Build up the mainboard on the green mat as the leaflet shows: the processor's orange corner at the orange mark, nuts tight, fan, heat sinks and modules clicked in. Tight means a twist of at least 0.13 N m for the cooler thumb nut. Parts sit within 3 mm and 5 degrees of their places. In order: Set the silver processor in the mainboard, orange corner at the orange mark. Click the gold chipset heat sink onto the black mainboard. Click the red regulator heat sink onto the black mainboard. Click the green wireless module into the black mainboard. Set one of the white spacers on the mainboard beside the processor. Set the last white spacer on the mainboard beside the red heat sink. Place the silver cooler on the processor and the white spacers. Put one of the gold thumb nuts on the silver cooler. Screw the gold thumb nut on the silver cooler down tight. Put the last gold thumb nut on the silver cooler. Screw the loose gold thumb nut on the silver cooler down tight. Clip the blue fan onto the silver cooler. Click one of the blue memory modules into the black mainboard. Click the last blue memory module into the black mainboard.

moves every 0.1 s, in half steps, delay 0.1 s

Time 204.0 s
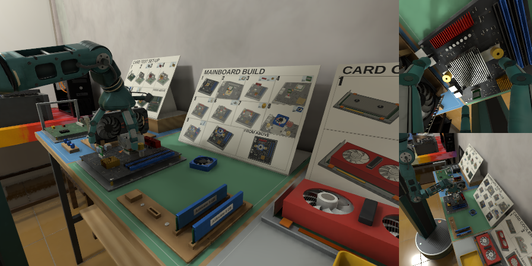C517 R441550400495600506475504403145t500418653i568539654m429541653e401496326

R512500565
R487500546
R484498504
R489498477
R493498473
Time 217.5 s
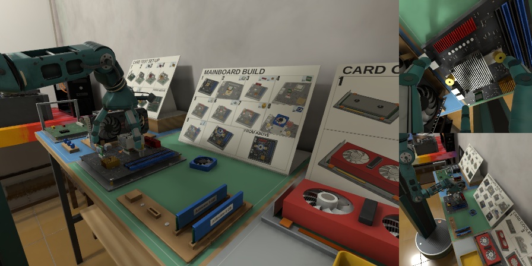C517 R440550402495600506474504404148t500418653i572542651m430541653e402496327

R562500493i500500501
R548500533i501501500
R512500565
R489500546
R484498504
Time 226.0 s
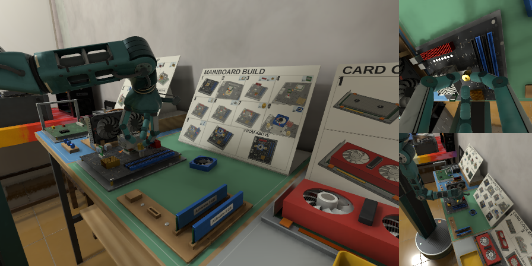C517 R457548391478596515492514401024t500479653i517510652m483510652e409497335

R500510500
R500510500
R500510500
R500508500
R500506500
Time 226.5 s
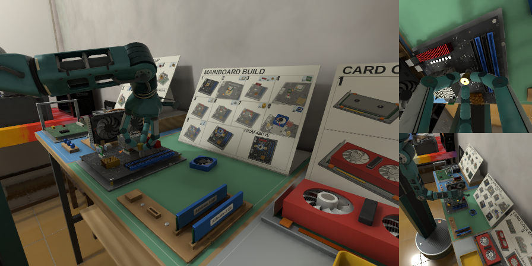C517 R457551391478596515492514401024t500479653i517510652m483510652e409497335

R500502500
hold
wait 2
Rt500503500i498499500m502499500
Rt500506500i496498500m504498500
hold
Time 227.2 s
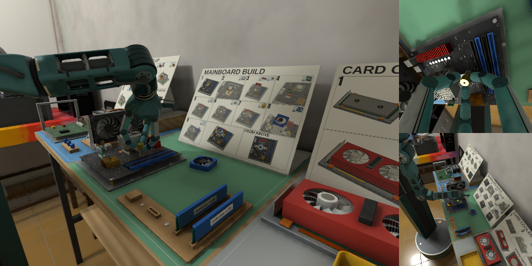C517 R457552391478596515492514401022t500481653i517510652m483510652e409497335

Rt500506500i496498500m504498500
Rt500500499i496498500m500500499
Rt500500499i496498500m500500499
Ri498499500
Rt500516493i486492491m517490491
Rt500526486i474485480m529483480
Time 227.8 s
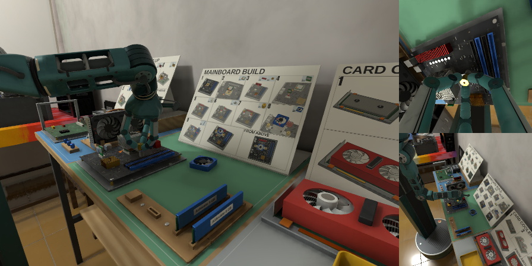C517 R457552391478596515492514401016t500483653i512507653m485509652e409497335

Rt500524487i476486481m526484482
Rt500526485i473484479m529483479
Rt500529481i470483475m531481475
Rt500532479i468481471m534480471
Rt500535475i465479466m537478466
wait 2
Rm536478467
R500496500
hold
Rm536478467
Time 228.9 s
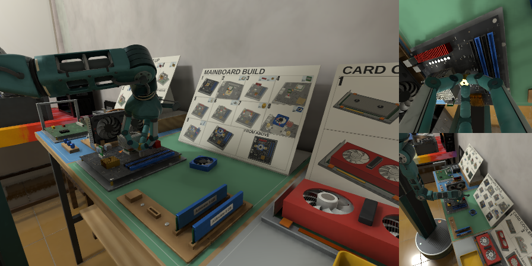C517 R457552391478596515492514401010t500485652i510506651m488507651e409497335

Rm536478467
Rm536478467
Ri466479467m536477467
R500496500500506502500i466479467m536477467
R500496500500520500500i466479467m536477467
R500496498500530500500i466479466m536477466
R498496498500532500500i466479466m536477466
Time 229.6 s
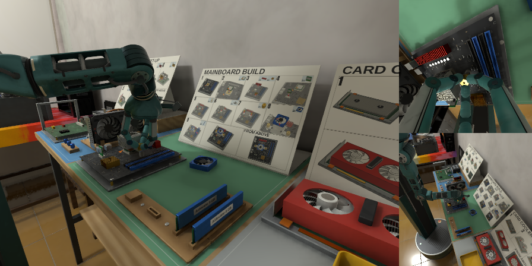C517 R457552391479596516486513402010t500485652i510506651m488507651e408497334

R500496498500532500500i466479467m536477467
R500496498502534500500i466479467m535477467
R498496498502534500500i466479467m535477466
R498496500500532500500i466479467m535477466
R500496500500526500500i466479467m535477466
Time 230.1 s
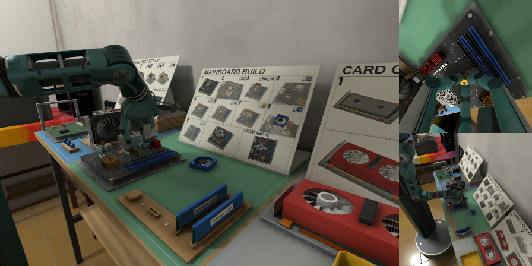C517 R457552390485596522458514410010t500485652i510506651m488507651e400497330

Ri466478467m535476467
Ri466478467m535476466
Ri467479467m535476466
Ri467479467m535476466
R500500500500500500500i467478467m535476466
Ri467478467m535476466
Ri467478468m535476467
Ri467478468m535476467
Rt500523487i478485483m523483483
R500496500t500504498i496497498m505497498
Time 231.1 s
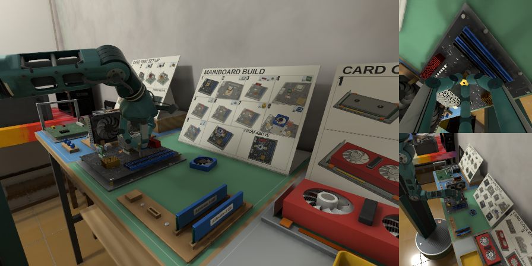C517 R457552390487596523449514415010t500485652i509505650m488507651e398496329

R500496500500500502500t500499500i501500500m499500500
R500496502500498502500t500499500i501501500
R500498502500492500500t500499499i501501499m499501499
R500498502500482500500t500498499i501501499m498501499
R500500502500474500500t500497499i502501499m498501499
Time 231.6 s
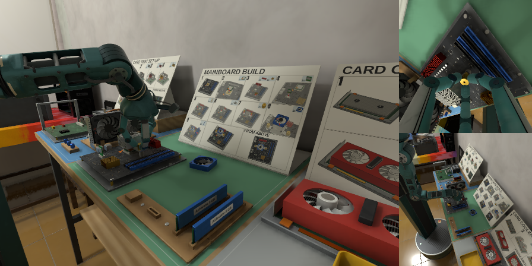C517 R457551390486596523451514414015t500482653i512507651m486508652e399496329

R502500502500470500500m498501500
R502502500500470500500t500499500m499500500
R502500500500470500500
R500500500500470502500i502501501m500500501
R500500500500470500500i503502502m499501501
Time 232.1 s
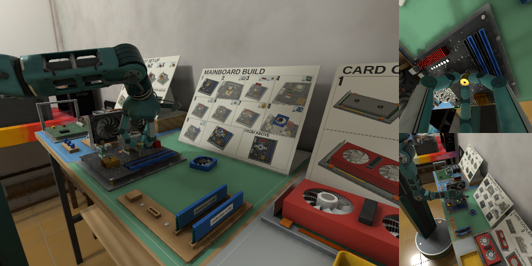C517 R457551391481596519475514404020t500480652i514508650m484509651e404497333

R500500500500474500500
Rt500499500i503501501
Rm499501500
hold
hold
hold
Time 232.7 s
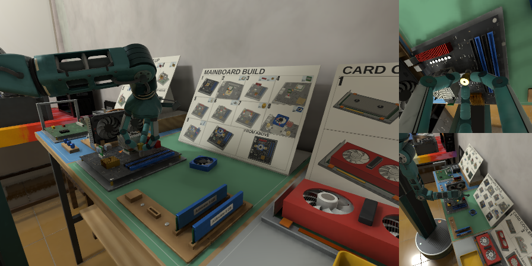C517 R457551391478596515492514401024t500479652i518510652m483510652e409497335

hold
R500502500
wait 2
R500500500
hold
Ri499499500m501500500
Rt500504500i496498500m503498500
hold
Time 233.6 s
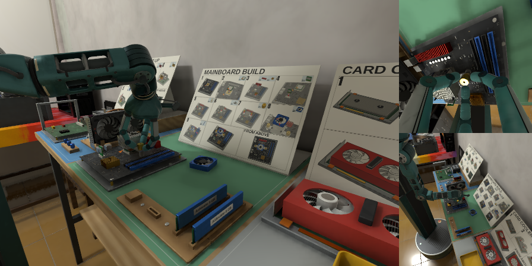C517 R457551391478596516492514401025t500479652i518510652m482510652e409497335

Ri496498500m504498500
Rt500504500i496498500m504498500
Rt500499500i496498500m504498500
Ri496498500m499500500
Rt500510495i488493493m512493493
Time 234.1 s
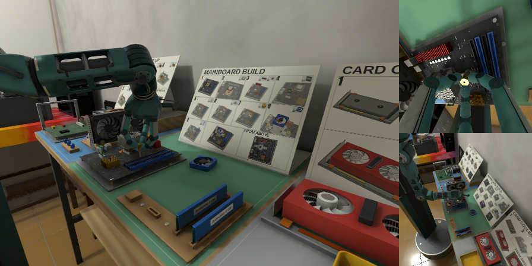C517 R457551391478596516492514401016t500482652i513507653m486508653e409497335

Rt500524487i473484479m527484479
Rt500529483i467481471m534480472
Rt500523486i472484477m530483477
Rt500524485i471483475m532482474
Rt500527483i468482472m535480470
Rt500530480i465480467m538478465
Rt500530479i464480466m539478464
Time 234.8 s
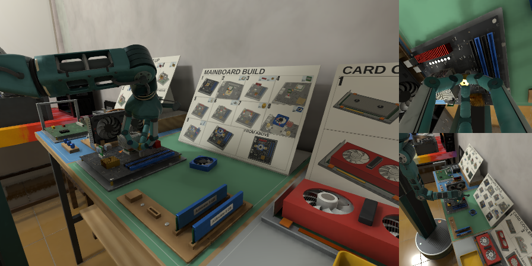C517 R457552391478596515491514401010t500485651i510506651m487507652e409497335

hold
R498498498500510500500i465480466
R498498498500522502500
R498498498500530502500
R498498496500532500500
R496496498500534500500i465481467m539478463
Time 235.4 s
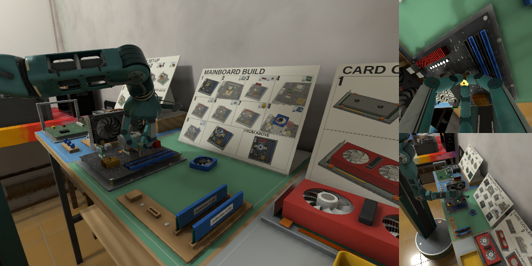C517 R457552391480596518476513404010t500486651i509505650m487507651e406497334

R496496498500534500500i465481468
R498498498502534500500i465481468
R498498500502532500500i465481468
R498496500502524500500t500531479i465482469
Ri465482469
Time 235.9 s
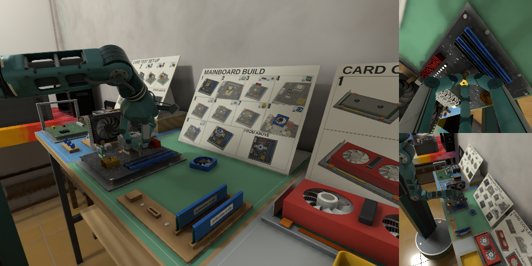C517 R457552390486596523452514413010t500485651i509505650m488507651e399496330

Rt500531478i465482468m538479464
Rt500532478i465482469m538479464
Rt500528482i469484475m534481471
R500498502500500500500t500512494i486493492m516491491
Rt500499500i500500501m500500501
R500498502500498502500t500499500i501500500m499500500
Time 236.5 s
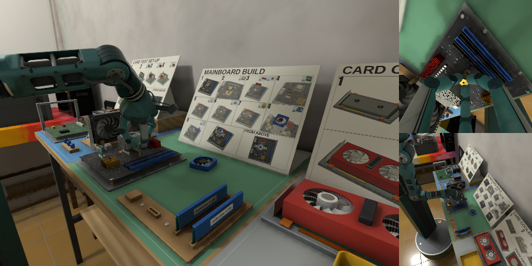C517 R457552390487596523449514415011t500484652i510506651m488507651e398496329

R500498502500496502500t500499499i501501499m499501499
R502500502500488500500t500499499i501501499m499501499
R502502502500478500500t500498499m498501499
R502500502500470500500
R502500500500468500500t500501500i500500499
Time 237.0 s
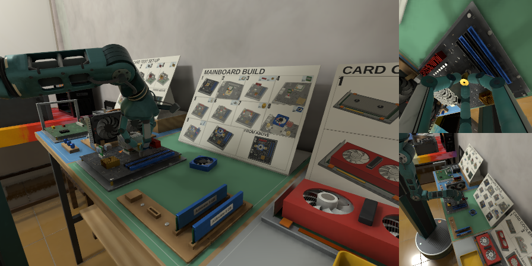C517 R457551390485596522457514411017t500481651i513507651m485509651e400497330

R502500500500470500500
R500500502500470500500
R500500502500470500500i501501500
R500500500500470500500t500500501i501501501
R502500500500480500500
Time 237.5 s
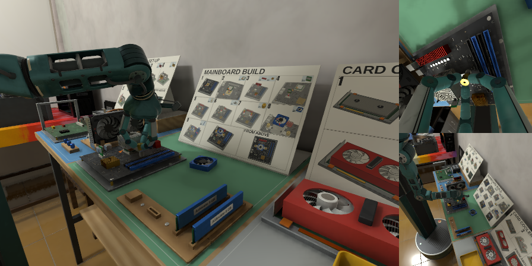C517 R457551391479596517486514402017t500482651i513507650m484509651e407497334

R500500500500492502500
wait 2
Rt500501500i501501501m499501501
Rt500504500i498499501m502499501
Rt500499500
Rt500499500i497498501m503498501
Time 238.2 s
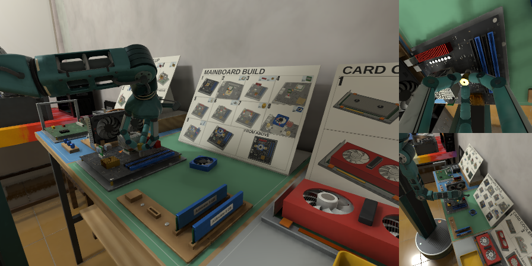C517 R457551391477596515492514401019t500482652i514508652m484509652e409497335

Ri496498500m504498500
Rt500503499i497498498m503498498
Rt500517492i480489487m520489487
Rt500529483i468481472m533481473
Rt500533477i463478463m538478464
Rt500532478i464479465
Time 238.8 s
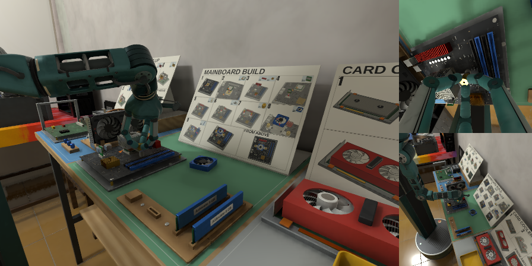C517 R457552390478596515492514401011t500484652i510506651m487507651e409497335

Ri466480467
Ri470483471
Ri471483472
hold
R492496503500510500500
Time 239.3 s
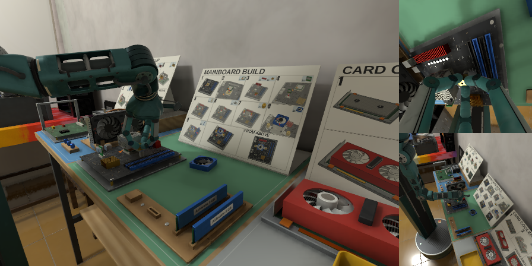C517 R458552390478596515492514401008t500484651i506503649m487507651e409497335

R492496503500524500500
R492496503502530502500
R492496503502532502500t500532478i471484473m537478465
R493496505500534502500
R493496505500534500500i472485475m537477465
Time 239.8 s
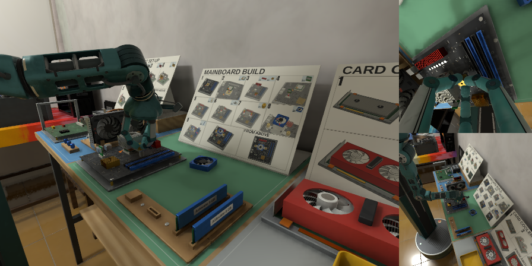C517 R458552390481596519474514404007t500484651i505503649m487507651e404497333

R493496505502534500500i472485475m537477465
R493496507502534502500t499532477i472485475m536477465
R493496507502524502500t499532477i473485475m536477464
Rt499532477i473485475m536477464
Rt499532477i473485476m536476465
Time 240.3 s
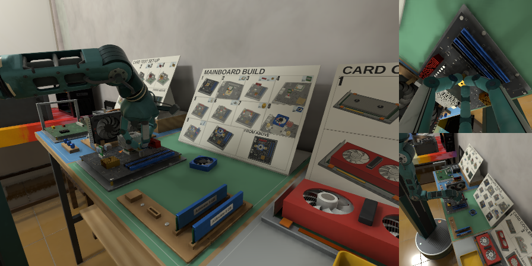C517 R457552389487596523450513415007t500484651i505503649m487507651e398496329

Rt499532477i473486476m536476465
R498500502500500500500t499532477i473486476m536476465
Rt499532477i473486477m536476465
Rt499532476i474486477m536476464
Rt499532477i474487478m536476464
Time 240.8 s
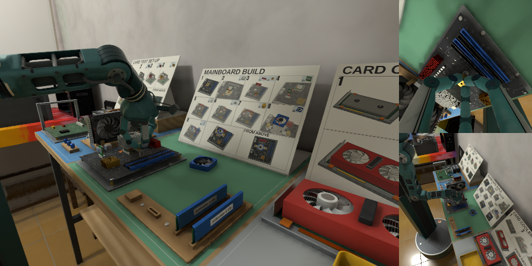C517 R457552389487597522450513415007t500484651i505503648m487507651e398496329

R500500500500500500500t499532477i474487478m536476464
Rt499532477i474487478m536475464
Rt499532477i475487479m536475464
Rt499532477i476488480m536475464
Rt499533477i476488480m536475464
R500500500500500500500t499533477i476488481m536475464
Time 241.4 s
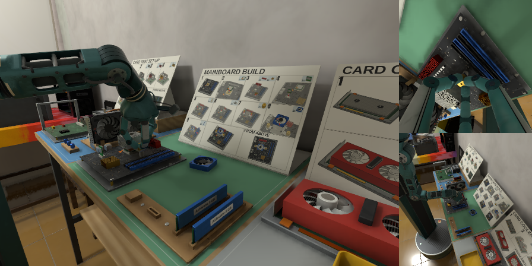C517 R457552389487597522450513414007t500484651i504502648m488507651e398496329

Rt499533476i477488481m536475463
Rt499533476i477488481m536475463
Rt498533476i477489482m536475463
Rt499523486i484492489m526482479
Rt500506498i496498498m507495497
Rt500499500i501500500m499500500
Rt500499500i501501500
Rt500499499i501501499m499500499
Rt500499499i502501499m499501499
Rt500499499
hold
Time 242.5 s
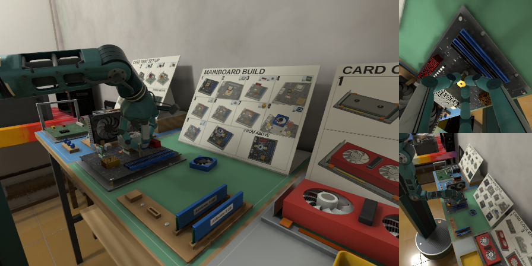C517 R457552389487597522450513414013t500481651i507504648m485509651e398496329

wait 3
R500496500
R500482500502504502500
R500466500
R502456496t500501500i502501501
R505456491500502500500t500500501i508504503m499501501
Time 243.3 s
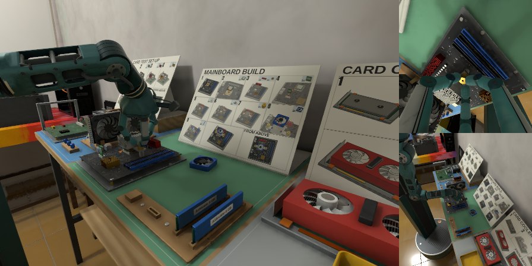C517 R457550389487596523449514415014t500480651i507504648m484509651e398496329

R503472494i509505503
R502490498t500499501i508505503m498501501
Rt500499501
hold
R504500500500498500500t500496501i504502501m497502501
